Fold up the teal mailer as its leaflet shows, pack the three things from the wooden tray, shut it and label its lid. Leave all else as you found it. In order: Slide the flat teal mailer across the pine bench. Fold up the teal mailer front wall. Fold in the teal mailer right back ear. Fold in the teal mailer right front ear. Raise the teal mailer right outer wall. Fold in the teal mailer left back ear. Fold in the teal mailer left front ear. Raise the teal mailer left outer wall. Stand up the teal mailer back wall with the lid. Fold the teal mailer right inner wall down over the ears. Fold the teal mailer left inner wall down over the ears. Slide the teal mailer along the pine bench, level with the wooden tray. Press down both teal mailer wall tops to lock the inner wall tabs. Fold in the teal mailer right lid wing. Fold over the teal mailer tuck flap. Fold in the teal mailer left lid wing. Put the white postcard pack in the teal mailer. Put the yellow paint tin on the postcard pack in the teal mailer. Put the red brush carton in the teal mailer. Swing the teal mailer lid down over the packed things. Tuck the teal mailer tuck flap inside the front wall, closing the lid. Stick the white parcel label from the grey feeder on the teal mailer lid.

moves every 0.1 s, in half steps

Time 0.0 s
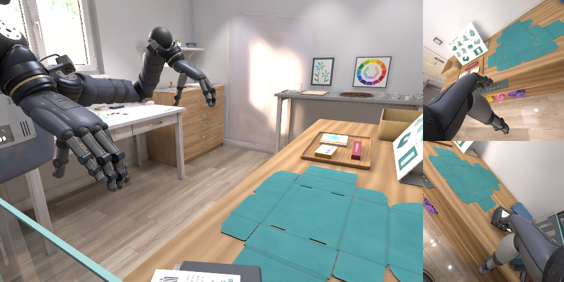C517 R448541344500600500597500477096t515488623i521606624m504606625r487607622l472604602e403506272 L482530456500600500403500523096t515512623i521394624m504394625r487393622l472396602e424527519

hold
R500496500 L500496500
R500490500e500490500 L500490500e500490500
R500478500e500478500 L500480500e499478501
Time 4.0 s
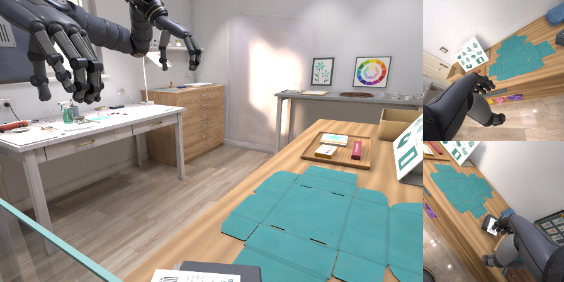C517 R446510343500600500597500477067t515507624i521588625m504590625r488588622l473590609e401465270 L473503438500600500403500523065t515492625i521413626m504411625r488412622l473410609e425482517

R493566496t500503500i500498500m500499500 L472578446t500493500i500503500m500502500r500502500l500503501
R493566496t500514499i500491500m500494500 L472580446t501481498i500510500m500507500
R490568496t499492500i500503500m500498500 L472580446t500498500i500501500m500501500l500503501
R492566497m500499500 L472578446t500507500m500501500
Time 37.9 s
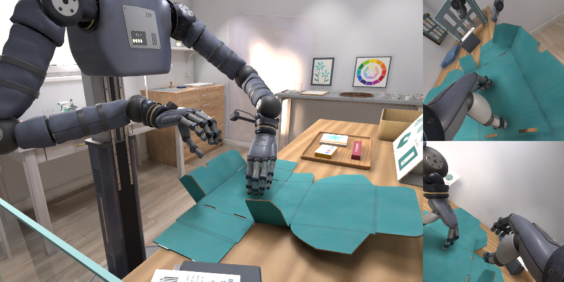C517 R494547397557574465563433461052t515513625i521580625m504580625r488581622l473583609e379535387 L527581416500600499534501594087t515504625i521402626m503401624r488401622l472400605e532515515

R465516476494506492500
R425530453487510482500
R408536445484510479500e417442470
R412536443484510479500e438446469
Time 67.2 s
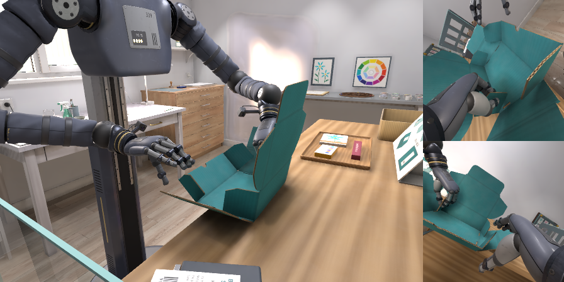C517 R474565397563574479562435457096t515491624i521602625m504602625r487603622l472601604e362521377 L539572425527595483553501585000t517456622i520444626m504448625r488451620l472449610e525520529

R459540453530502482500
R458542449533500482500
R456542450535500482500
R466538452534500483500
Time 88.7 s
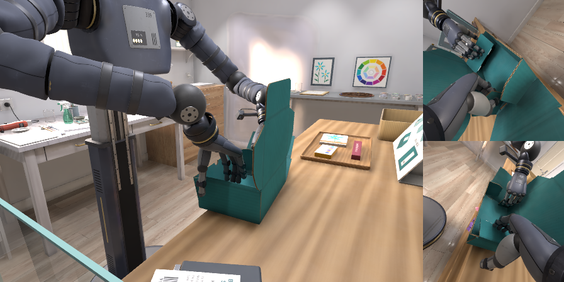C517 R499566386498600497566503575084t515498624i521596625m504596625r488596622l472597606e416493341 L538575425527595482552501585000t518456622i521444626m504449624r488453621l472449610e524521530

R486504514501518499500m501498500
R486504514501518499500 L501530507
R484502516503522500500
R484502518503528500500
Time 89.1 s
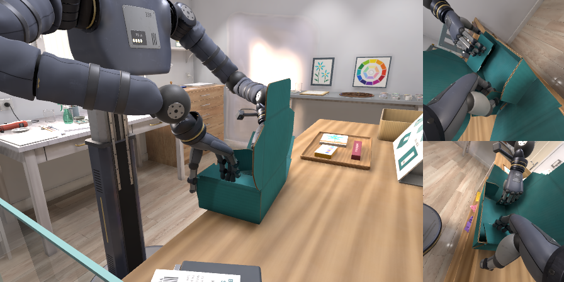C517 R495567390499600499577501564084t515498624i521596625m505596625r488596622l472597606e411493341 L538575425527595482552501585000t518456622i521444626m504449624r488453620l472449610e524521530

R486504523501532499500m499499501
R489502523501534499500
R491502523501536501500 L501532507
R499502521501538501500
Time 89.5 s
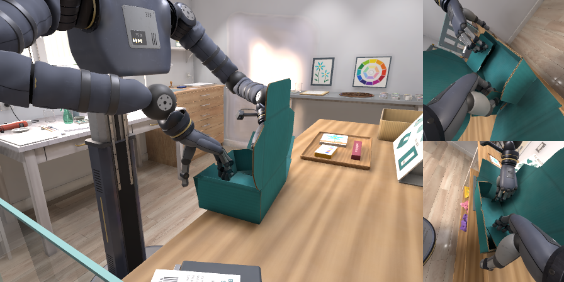C517 R492567395500600500591500541083t515498624i521596625m504596626r488596622l472597606e406497342 L538575425527595482552502585000t518456622i521444626m504449624r488453620l472449610e524521530

R507502518500538500500m500499500
R516502516500538500500
R523502514500538500500m500500499 L501534507
R528502511500534500500m500501499
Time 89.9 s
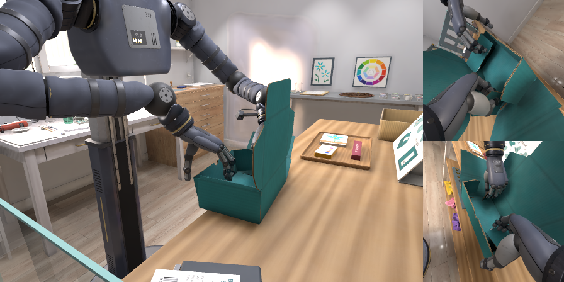C517 R495567399500600500599500514083t515498624i521596625m504595625r488597622l472597606e406506347 L538575425527595482552502585000t518456622i521444626m504449624r488453620l472449610e524521530

R530502501500522500500
R525502492m500501500
R523502489
R523502489e517492494
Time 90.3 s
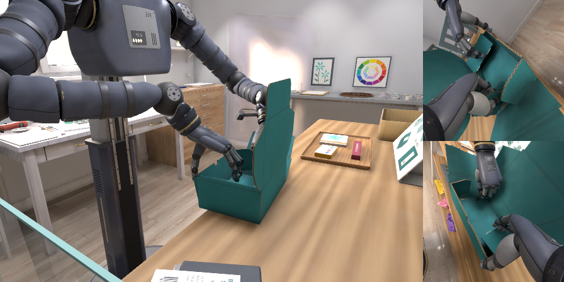C517 R499567398500600500600500508085t516496624i521596625m504596625r488597622l472597606e409509349 L538575425527595482552502585000t518456622i521444626m504449624r488453620l472449610e524521530

R524502487e517492494
R524502487
Rt498503501
Rt498504501
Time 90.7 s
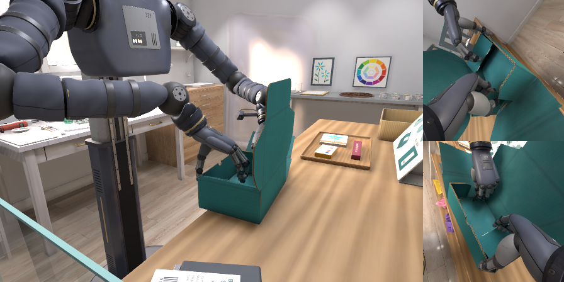C517 R502566396500600500600500508087t516495624i521596625m504596625r488597622l472597606e412508348 L538575425527595482552502585000t518456622i521444626m504449624r488453620l472449610e524521530

R506504497t498505501
hold
Rt497506501
Rt498507500i500491500m500491500r500491500l500492503
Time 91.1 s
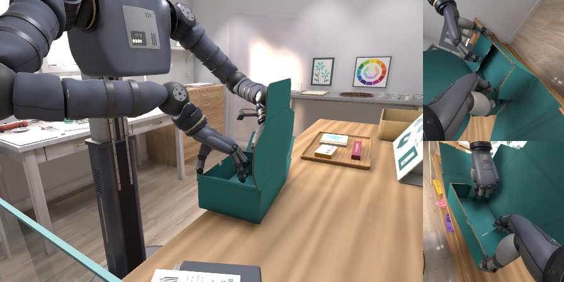C517 R502566396501600500600499508085t516496624i521596625m504596625r488596622l472597606e412508348 L538575425527595482552502585000t518456622i521444626m504449624r488453620l472449610e524521530

Rt499511500i500482501m500486501r500484500l497491503
Rt500513499i500482500m500486500l497492503
Rt500514499i500485500m500487500l499494501
Rt500513500m500489500l501495501
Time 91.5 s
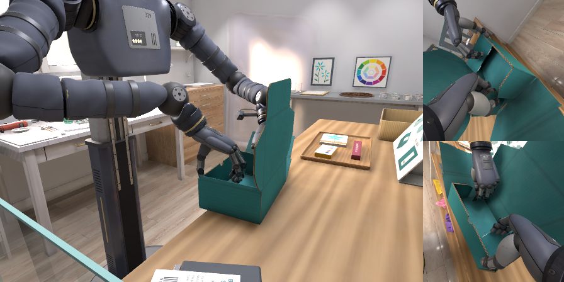C517 R502566396501600500600499508058t516504624i521575626m504578625r488584622l470586610e412508348 L538575425527595482552502585000t518456622i521444626m504449624r488453620l472449610e524521530

hold
Rt499506502l501495500
Rt498503502m500497499
hold
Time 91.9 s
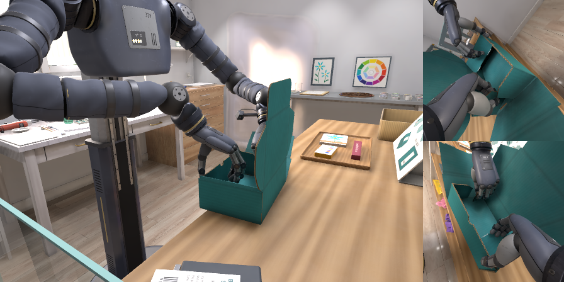C517 R502566396501600500600499508055t515502625i521572626m504572625r488582622l472580610e412508348 L538575425527595482552502585000t518456622i521444626m504449624r488453620l472449610e524521530

Rt498498500m500499500l501496499
Rt497496498m500501500l501496499
Rt497498498l501496500
Rt497501498
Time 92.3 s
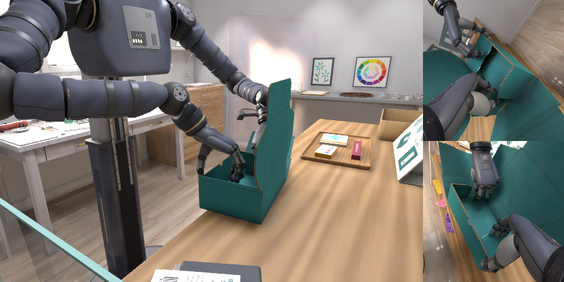C517 R502566396501600500600499508059t514499624i521572626m504572625r488581622l473576609e412508348 L538575425527595482552502585000t518456622i521444626m504449624r488453620l472449610e524521530

Rt497503499l500499500
R503506497500500503500t496503500
R504512499497500506500t495501501
R506518497494500508500
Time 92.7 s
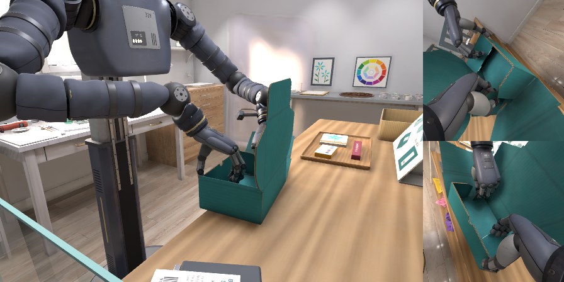C517 R502567396499600498600501508059t512499624i521572626m504573625r488582622l473575609e413509349 L538575425527595482552502585000t518456622i521444626m504449624r488453620l472449610e524521530

R504524496493500510500
R504524496493502510500
R504524493492506508500
R504522493492508508500t499503500
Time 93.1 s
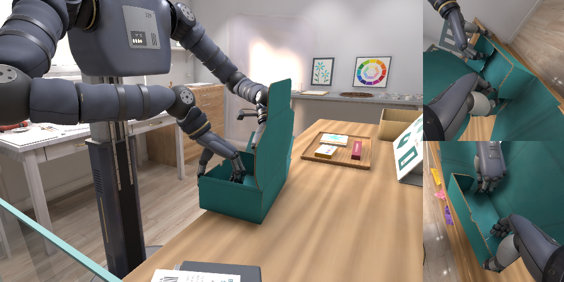C517 R502571396493599492600507505060t510498624i521572626m504573625r488581622l474576609e416510350 L538575425527595482552502585000t518456622i521444626m504449624r488453620l472449610e524521530

R504522490492508508500t500506501r500498500
R503522489493510507500t501509501l498499500
R503520489494512506500t501511501l497498501
R503516489496510504500t502511501
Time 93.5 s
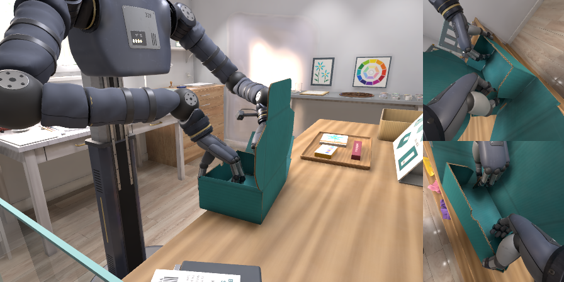C517 R502573395489599487599511497056t511502624i521572626m504573625r488579622l474576609e419513352 L538575425527595482552502585000t518456622i521444626m504449624r488453620l472449610e524521530

Rl498497501
Rt501508501l497495500
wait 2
R493510496508494494500
R482510499517486486500
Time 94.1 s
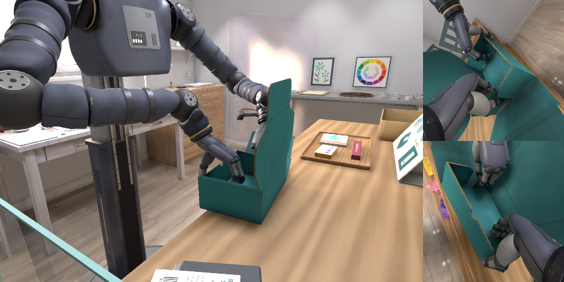C517 R501574395491599488600509499054t513504625i521572626m504573625r488579622l474576609e417513352 L538575426527595482552502585000t518456622i521444626m504449624r488453620l472449610e524521530

R475510497518478487500t499497500l499499500
R473508496517472492500t498489498l500499500
R477506491514468494500t499492499l501498500
R483504491510466496500t500498499l500496500
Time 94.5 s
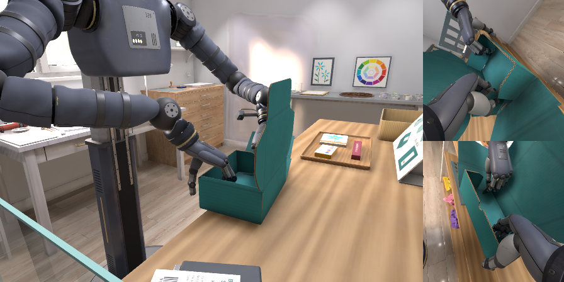C517 R496575395500600499598500520059t511499624i521572626m504573625r488579622l475578609e407507347 L538575425527595482552502585000t518456622i521444626m504449624r488453620l472449610e524521530

R492504492506478500500t500502500l499493500
R500504494l498491500
R501504496501500501500l497490500
Rl497489500
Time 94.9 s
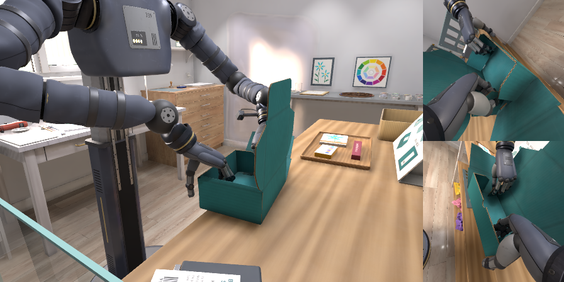C517 R495574395501600501595499531057t512501624i521572626m504573625r488579622l474575609e407504346 L538575425527595482552502585000t518456622i521444626m504449624r488453620l472449610e524521530

Rl497490500
R503502497500500500500l498491500 L503502497500500500500
Rl500493500
Rl502498500
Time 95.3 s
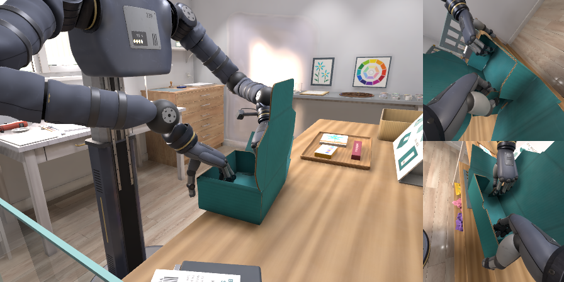C517 R496574395501600501595499532057t512501624i521572626m504573625r488579622l473570609e407504345 L538574425527594481553502585000t519456622i521444626m504448624r488453621l472449610e524521530

Rl502503500
Rl502507499
Rl502509499
Rl499509499
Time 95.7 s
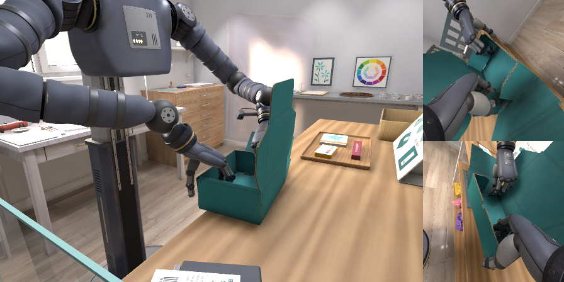C517 R495574395501600501595499531057t512501624i521572626m504573625r488579622l477578609e407504345 L538574425527594481552502585000t518456622i521444626m504448624r488453621l472449610e524521530

Rr500499500l495504500
Rl495497500 L503512503
R501506496501502501500l497494501 L503526506506500503500
R500508494l499491501 L503542511508500503500
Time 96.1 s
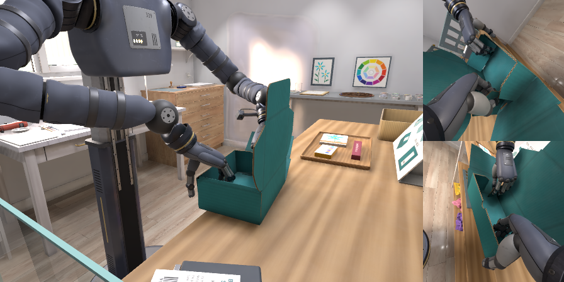C517 R495575395501600501595499531057t512501624i521572626m504573625r488579622l473580608e407504346 L537574425526595481553502585000t519456622i521444626m504449624r488453620l472449610e524521530

R497508489503486500500r500498500l500488501 L506542511508500503500
R496508484503470500500l500486500
R499508479500464500500l501485499
R500508477497464500500l502486499
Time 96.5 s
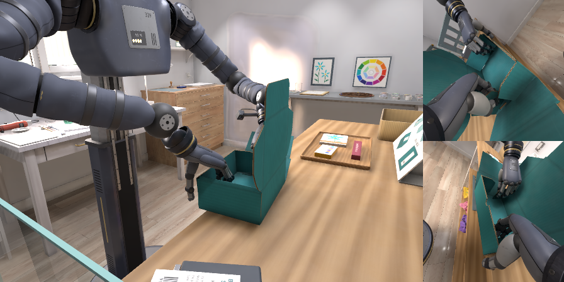C517 R494575393502600502588497548057t512501624i521572626m504573625r488577622l473574609e409498343 L537575425526595482553502585000t518456621i521444626m504449624r488453620l472449610e524521529

R503508475494464500500l503488499
R506508472494466500500l502491499 L504540510
R514508472494468497500l501495499
R524508470493470493500l498500500
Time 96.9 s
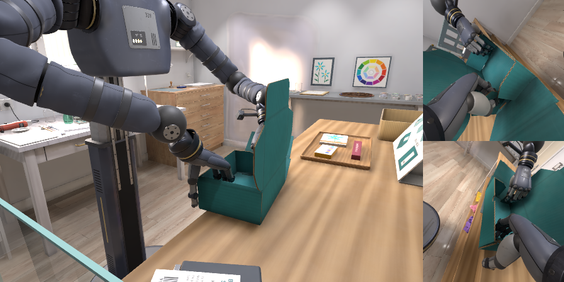C517 R495576389504600498572499570057t512501624i521572626m504573625r488577622l478571609e414493341 L537575425526595482553501585000t518456621i521444626m504449624r488453620l472449610e524521529

R530508470492470492500l495505500
R533506473493472490500l491510501
R535506476494478492500m500498501l490510500
R537504477494484494500m500496501l497502500
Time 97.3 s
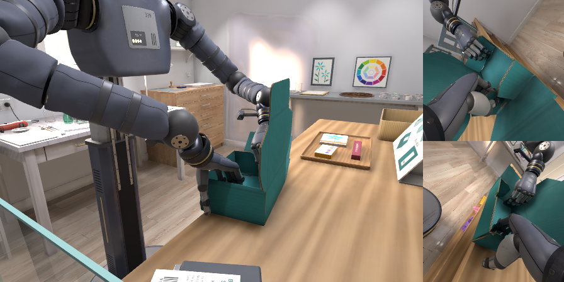C517 R501577384512599494556498583058t512501624i521573626m504575626r488577622l470579609e418494342 L537575425526595482553501585000t518456621i521444626m504449624r488453620l472449610e524521529

R540504477494488494500m500494500l501497500
R538504476494488494500i499498499m500492498l503495500
R538504476494490494500m500492497l502497500
R535504476494492497500i499497498m500493496
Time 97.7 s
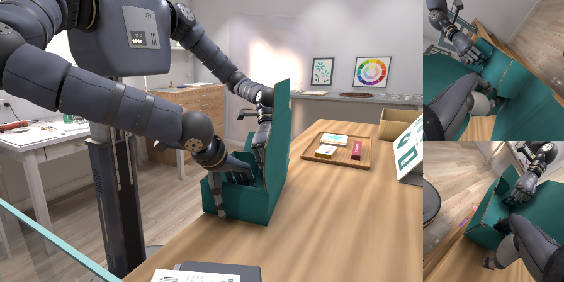C517 R508577380517598492548499587056t512501624i521572625m504572626r488577622l472576609e422496344 L538575425526595482553501585000t518456621i521444626m504449624r488453620l472449610e524521529

R525502483i499498499m500494496
R513502490499498499500i500499500m500496497
Ri501501502m499498499e503492497
R506502494i502500502m499500501
